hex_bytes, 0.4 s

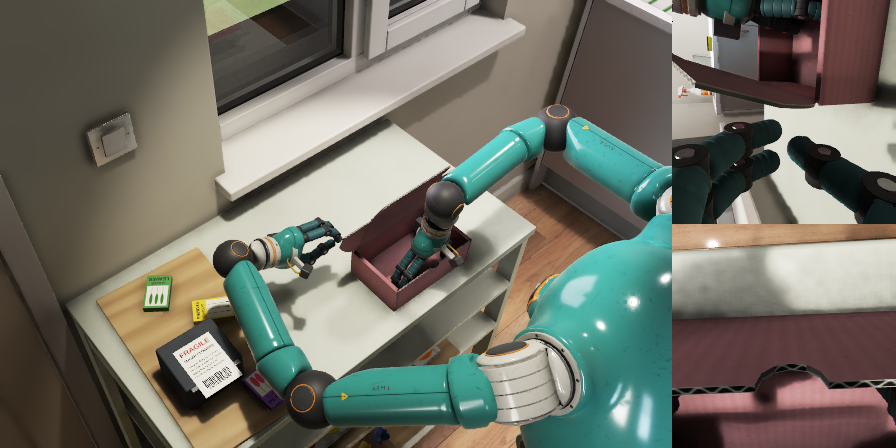R 210 1224 958, -7 99 7, -75 -1 -66, 123, tips 0 -71 145, 12 70 146, -12 68 147. L 15 1119 949, 76 38 54, -30 93 -23, 4, tips 0 11 145, 12 -10 146, -12 -10 146. Base. Camera 1242, 2 75 66, 100 -2 0

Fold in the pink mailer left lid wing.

80180580D80080080025280080680C8007FC80E800800800A447DF8E97FA71A7C8F78800800800800800800800800800800800800
